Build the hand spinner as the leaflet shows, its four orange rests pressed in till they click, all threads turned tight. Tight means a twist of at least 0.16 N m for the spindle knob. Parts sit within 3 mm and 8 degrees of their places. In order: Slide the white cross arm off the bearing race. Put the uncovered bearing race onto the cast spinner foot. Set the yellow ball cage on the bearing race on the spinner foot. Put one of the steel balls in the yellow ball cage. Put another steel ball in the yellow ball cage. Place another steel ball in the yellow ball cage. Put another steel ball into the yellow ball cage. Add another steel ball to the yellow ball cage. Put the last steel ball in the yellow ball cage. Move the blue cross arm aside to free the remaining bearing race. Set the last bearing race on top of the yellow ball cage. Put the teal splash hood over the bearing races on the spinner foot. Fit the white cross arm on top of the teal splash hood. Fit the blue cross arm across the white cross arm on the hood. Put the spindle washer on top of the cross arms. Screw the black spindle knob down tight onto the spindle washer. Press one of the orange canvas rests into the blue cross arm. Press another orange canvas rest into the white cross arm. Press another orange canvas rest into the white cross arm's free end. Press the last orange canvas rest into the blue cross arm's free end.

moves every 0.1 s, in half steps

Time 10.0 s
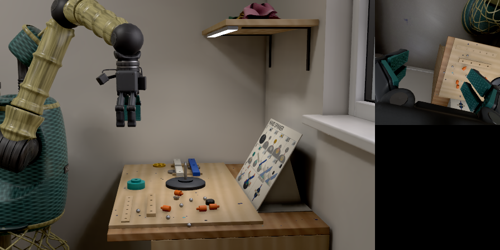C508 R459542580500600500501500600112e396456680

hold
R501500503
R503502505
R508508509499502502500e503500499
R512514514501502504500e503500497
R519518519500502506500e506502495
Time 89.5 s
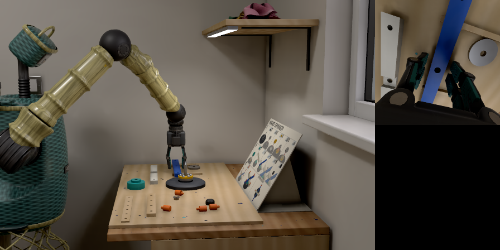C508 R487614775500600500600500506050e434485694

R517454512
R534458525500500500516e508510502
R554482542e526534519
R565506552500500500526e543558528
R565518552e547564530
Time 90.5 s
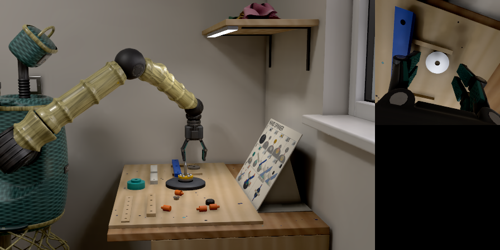C508 R507610790500600500600500506077e446502700

hold
hold
R500512500
R500522500
R498532499
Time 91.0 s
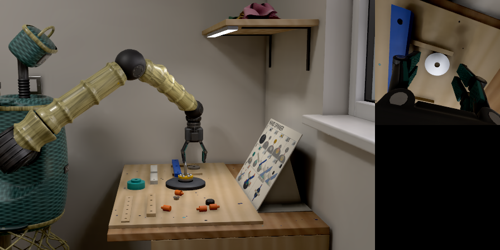C508 R507613790500600500600500506077e447503700

R500532500
R500526500
R500518500
Re506506495
hold
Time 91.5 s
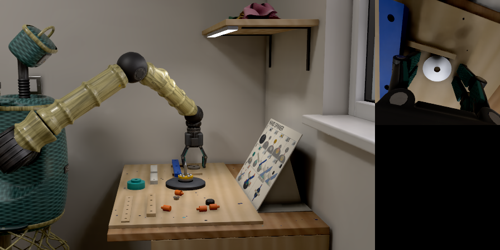C508 R507618790500600500600500506077e448505701

hold
R500500500500498500472
hold
hold
hold
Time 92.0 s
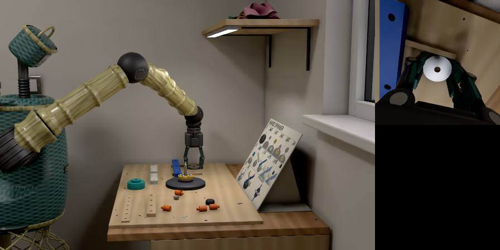C508 R507619790500600500600500507053e448506701

hold
hold
R499480497
R498460487
R493450456
R490452426e486446433
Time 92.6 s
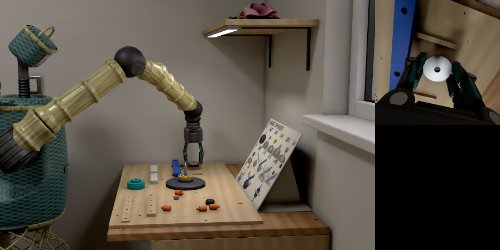C508 R506611784500600500600500507053e446500697

R488456406e487444416
R486460397e483448413
R487462395e480450412
R487462395e478454411
R487462395e475456412
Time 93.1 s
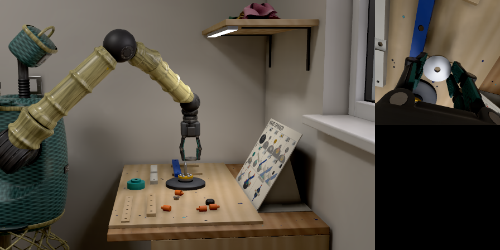C508 R503601757500600501600500507053e441486674

R487464395e473460412
R487464395e471464413
R487462395e467468412
R486462397e464472413
R487466402e465476418
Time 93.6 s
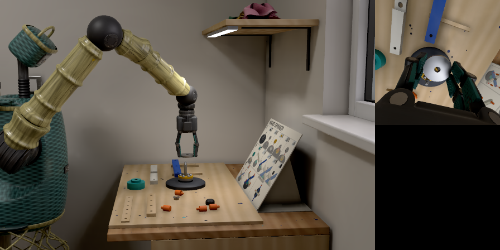C508 R499592731500600501600500507053e432477650

R490478419e472484435
R492494439e481492452
R496510465e495498477
R500518487e504504495
R499514497e506504502
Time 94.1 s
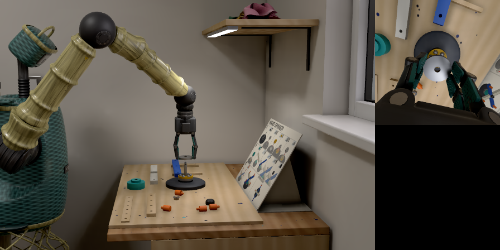C508 R497592718500600500600500507053e429475639

R498506499
hold
R500498500
R502500501
R500510500
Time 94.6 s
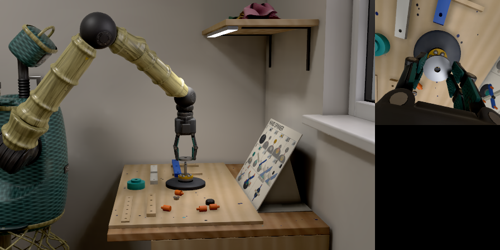C508 R497593717500600500600500507053e429475639

R498520499
R500528500
R500532500e515510507
R499540502e518514508
R499544502e518516510
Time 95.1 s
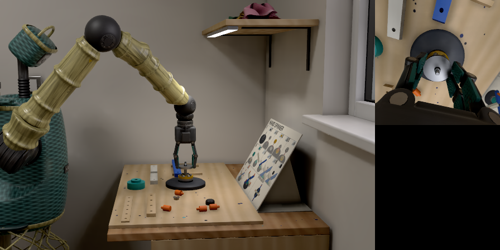C508 R497601717500600500600500507053e432477641

R500538500e513512511
R500522500e508506507
R498508499e503502503
R500502500500500500513e502502501
R500500500
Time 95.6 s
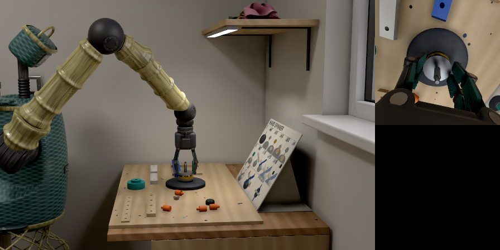C508 R497607717500600500600500507063e434479642

hold
hold
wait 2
R500484500
R497464501
R490440499e472478483
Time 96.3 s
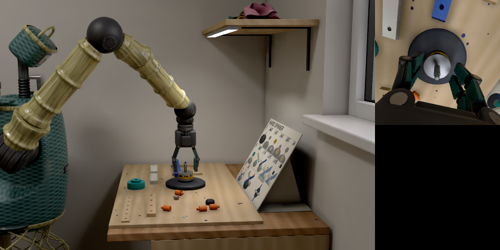C508 R497605717500600500600500507066e433478642

R478428497e462472475
R455442490e453468475
R433466487e449466476
R416496486e454470479
R411518484500500500496e461474485
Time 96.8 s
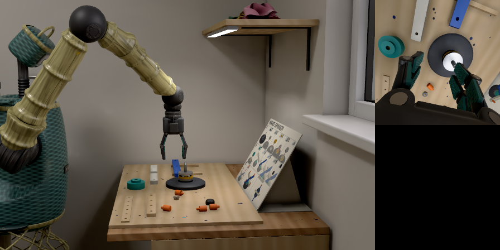C508 R486591715500600500600500507066e420469635

R411530483e463478491
R411532483499500502497e464480493
R411532484e466482496
R412530485e467480498
R423526486e472482502
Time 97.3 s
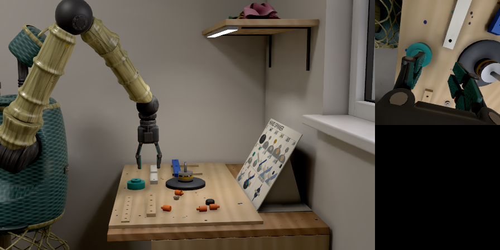C508 R459600710500600500600500507061e410463634

R437522488e479486502
R458514493e485492502
R474508496e492496500
R488504498e498498499
Re501500498
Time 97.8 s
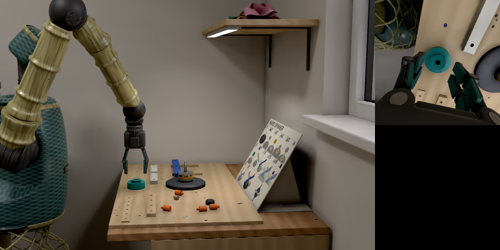C508 R449604709500600500600500507060e406461635

hold
hold
R499510502
R499524502
R501532503e520506523
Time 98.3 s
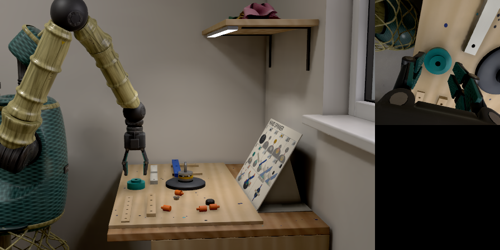C508 R449605709500600500600500507060e408461637

R501534503e522508524
R499528502e517506520
R499518502e509504511
Re503502505
hold
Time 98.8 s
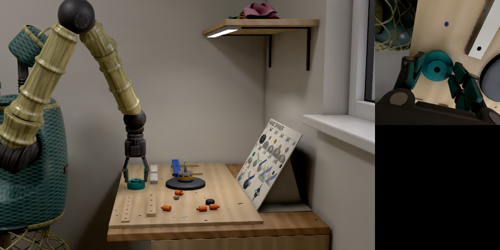C508 R449612709500600500600500507061e412463641

R500500500500500500473
hold
R500500500
hold
hold
hold
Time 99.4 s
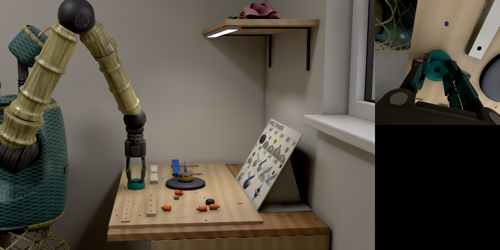C508 R449612709500600500600500507037e412463641

R500480500
R502460501e479490473
R512438502e475492459
R530426505e478496457
R555430511e496504467
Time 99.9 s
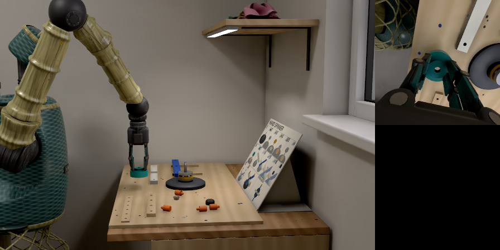C508 R453598710500600500600500507037e407461633

R577444516e517512485
R589458516e532518498
R595466517e538520506
R595468517e541522511
R595470517e539522515
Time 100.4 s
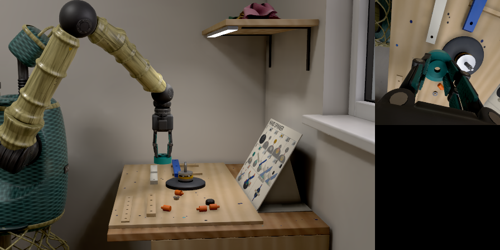C508 R478588714499600500600501507037e415466632

R593472517e539522516
R587474517e538520518
R569486513e534518519
R551500510e526516517
R528514505501502498500e517512512
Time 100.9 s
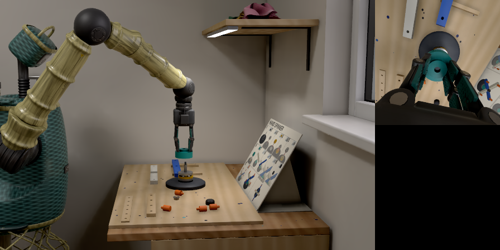C508 R497584717499600500600501507037e425472637

R510520503e511508506
Re506504502
hold
R498500499
hold
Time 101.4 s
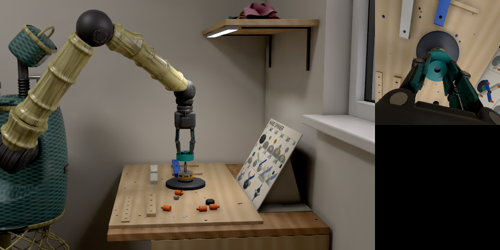C508 R497587717500600500600500506037e426473637

R500500500
hold
R500506500
R501518503
R501528503
R501532503
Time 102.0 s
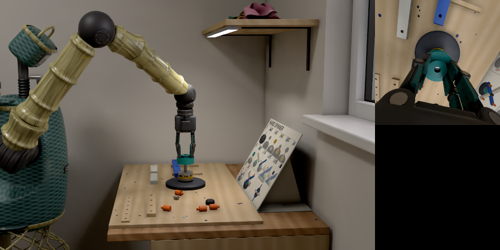C508 R497591718500600500600500506037e428474639

R500532500e513510504
R498532499e514510502
R498536499e513510504
R500540500e516512509
R500540500e516512509
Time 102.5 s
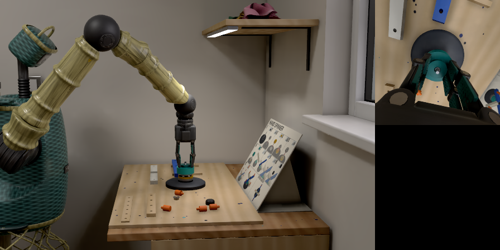C508 R497601717500600500600500506037e432477641

R500532500e512510508
R500518500e507506504
R499506502e501502503
R499500502500500500513
hold
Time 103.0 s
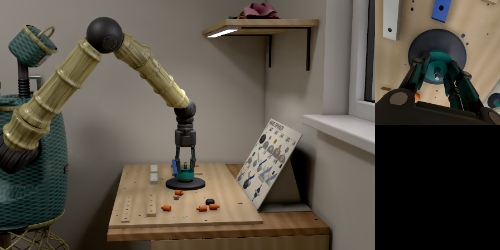C508 R497604718500600500600500506048e433478642

R500500500
hold
hold
hold
R500482500
R497460503e484486491
